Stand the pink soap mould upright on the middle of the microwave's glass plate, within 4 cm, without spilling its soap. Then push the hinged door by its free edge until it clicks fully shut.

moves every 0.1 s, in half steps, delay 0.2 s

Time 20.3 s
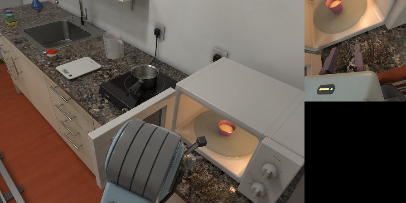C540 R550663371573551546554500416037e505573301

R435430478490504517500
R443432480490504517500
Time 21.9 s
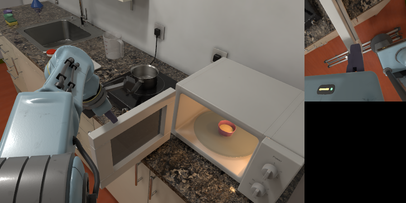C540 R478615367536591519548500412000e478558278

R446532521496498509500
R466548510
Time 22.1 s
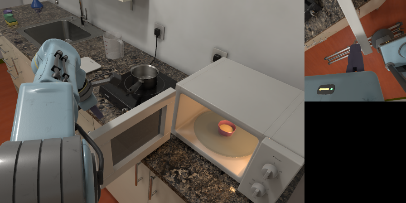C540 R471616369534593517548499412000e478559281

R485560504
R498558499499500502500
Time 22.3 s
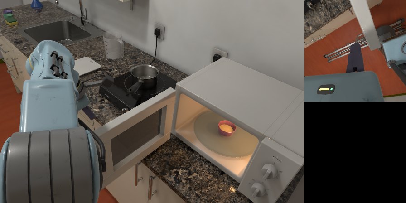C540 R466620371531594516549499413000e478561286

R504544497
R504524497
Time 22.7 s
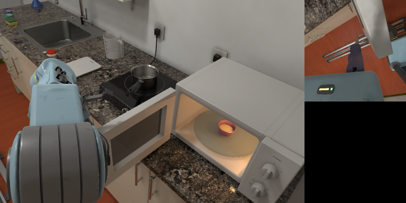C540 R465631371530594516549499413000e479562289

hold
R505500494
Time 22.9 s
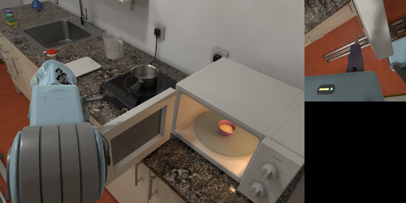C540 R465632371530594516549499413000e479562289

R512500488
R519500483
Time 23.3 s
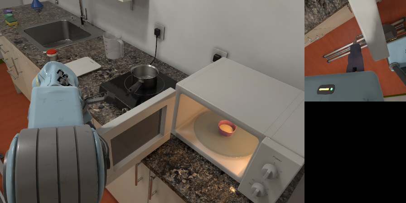C540 R467632369530594516549500413000e479562288

R533500467501500498500
R540500463
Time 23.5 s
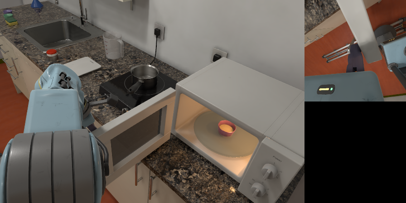C540 R470632366530594516549500413000e479560283

R543498461
R550498460501500498500
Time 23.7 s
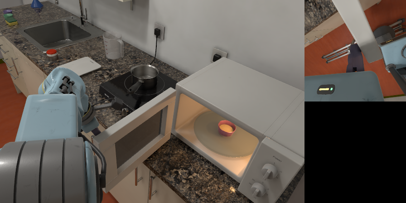C540 R473632363530594516549500413000e479559281

R558500457502500496500
R568500455502500496500
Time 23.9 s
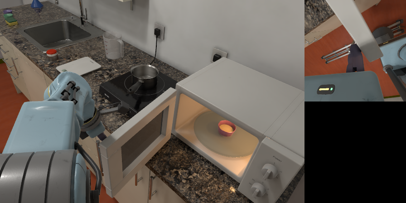C540 R478632358531594517549500413000e478558275

R576498456503500495500
R588498460503500493500
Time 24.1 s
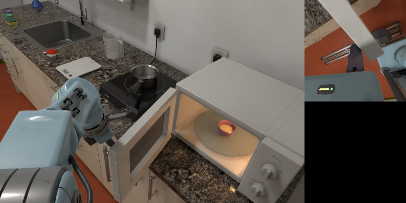C540 R485632354532593517549500413000e477557270

R596500461503500493500
R600500468504502491500
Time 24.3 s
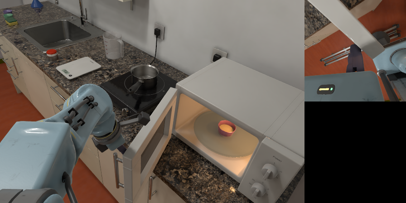C540 R494632349534592518549500413000e475556264

R603500474505500489500
R606500482506500487500
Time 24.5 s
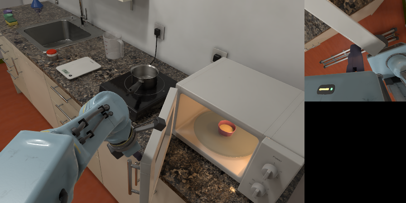C540 R507632344537591520548500412000e473555259

R607498489508500488500
R607498498509500486500
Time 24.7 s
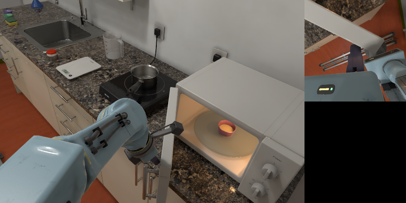C540 R518632342541588522548500412000e474555259

R607498504507500486500
R604500514507500486500
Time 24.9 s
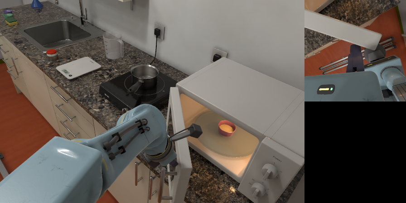C540 R530631342545586525548500412000e477555260

R602500522508500484500
R592498526508500484500
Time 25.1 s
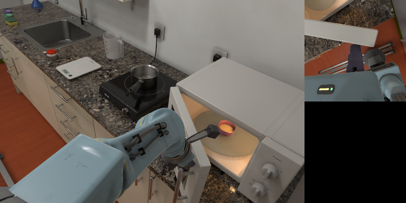C540 R542631343549583527548500412000e481556263

R586498530509500486500
R576498532509500486500
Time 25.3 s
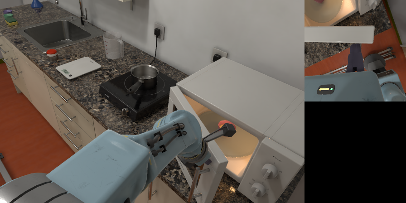C540 R552631346554579529548499412000e486557267

R563500530506500487500
R549500528505500489500
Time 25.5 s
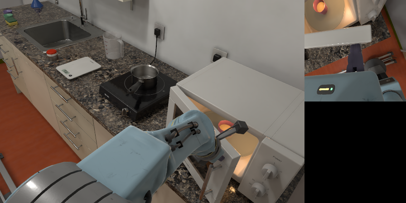C540 R559631348557576531548500412000e488558269

R539498525506500492500
R535498523506500492500
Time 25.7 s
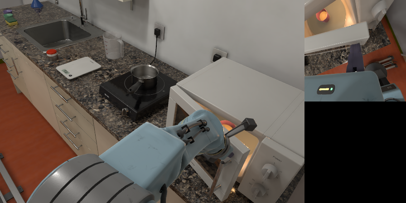C540 R566632352561572533548499412000e494559274

R534500523503500493500
R532500522503500495500
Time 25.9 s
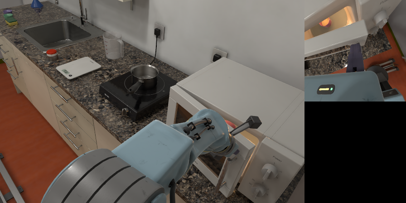C540 R570631355563570534548500412000e496560276

R526498519503500495500
R521498517503500495500
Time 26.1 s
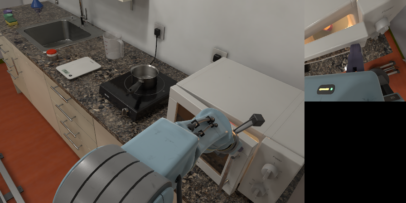C540 R574631357564568535548500412000e498562279

R518500518
R519500516502500496500
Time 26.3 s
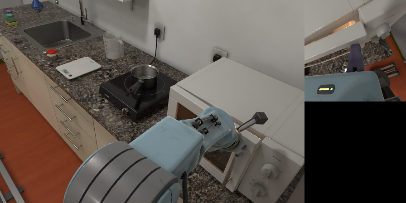C540 R576631359565567535548500412000e499562280

R519500516502500496500
R519500516502500496500
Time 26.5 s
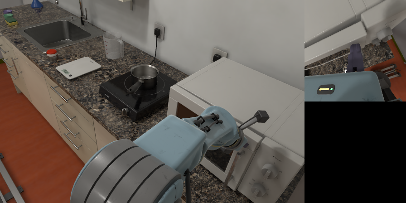C540 R577631360566566536548500412000e500563281

R516500512
R515500514
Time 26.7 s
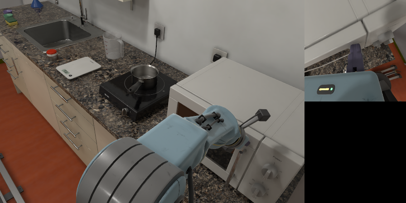C540 R579631361567565536548500412000e501564283

hold
hold
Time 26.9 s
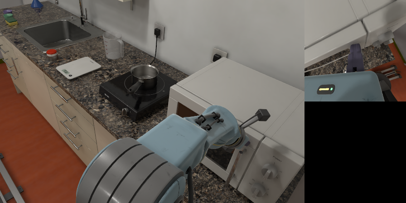C540 R579631361567565536548499412000e502564283

R510498507
R503494499504500497500
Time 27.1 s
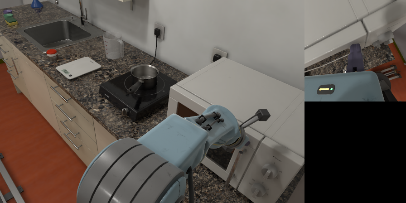C540 R579631361566566536548499412000e502564283

R486488482
R464480463501500498540
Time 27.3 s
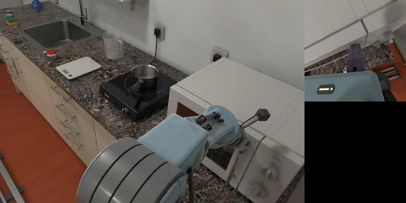C540 R579631361566565536548499412000e502564283

R448472451500500500540
R445466447500500500540
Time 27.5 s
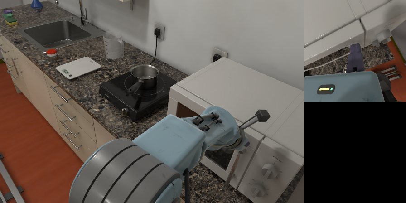C540 R577630359567565537548500412000e500563281

R449464449500500500540
R455468459500500500540
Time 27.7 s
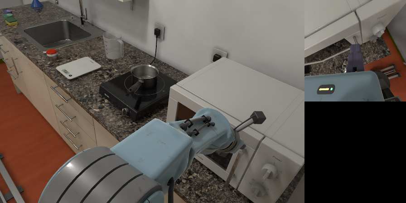C540 R571626353567565537548500412000e494560276

R471480473500500500540
R484490483500500500540
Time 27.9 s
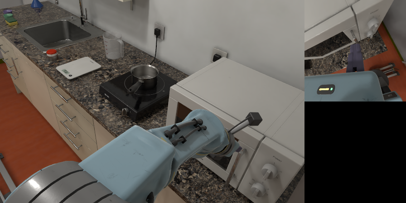C540 R565622348567564537548500413000e488558269

R493496492500500500540
R498498499499500502540
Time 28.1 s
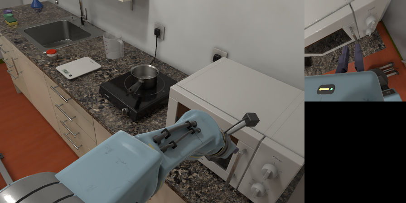C540 R563620345567564537549500413022e484557265

R500500500499502502529
hold
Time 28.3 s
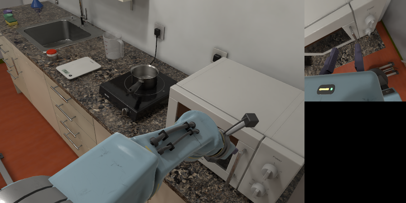C540 R562620345567564537549500413050e483556264

hold
hold
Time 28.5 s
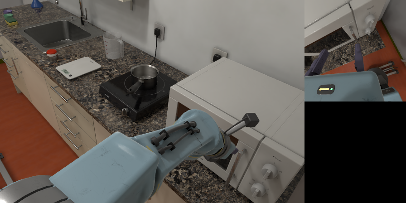C540 R562620345567565536548500412072e484556264

hold
hold
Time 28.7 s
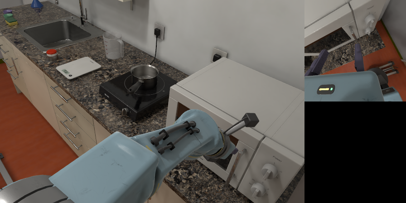C540 R562620345567565536548500412072e484556264

hold
hold
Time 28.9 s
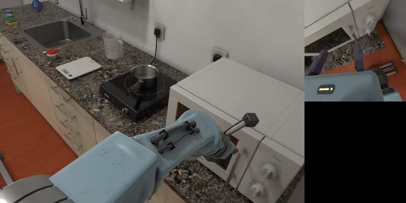C540 R562620345567565536548500412072e484556264

hold
hold
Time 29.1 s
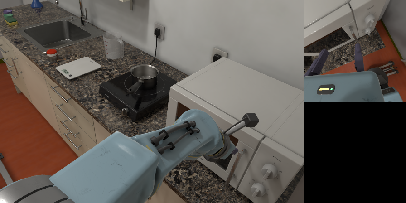C540 R562620345567565536548500412072e484556264

hold
hold
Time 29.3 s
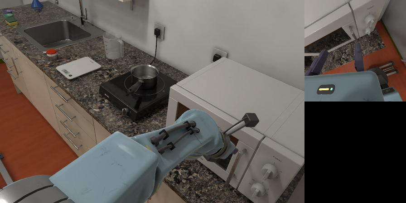C540 R562620345567565536548500412072e484556264

hold
hold
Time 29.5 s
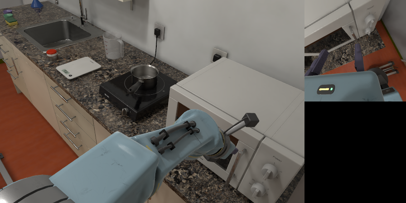C540 R562620345567565536548500412072e484556264

hold
hold
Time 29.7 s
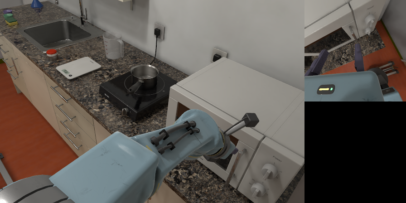C540 R562620345567565536548500412072e484556264

done
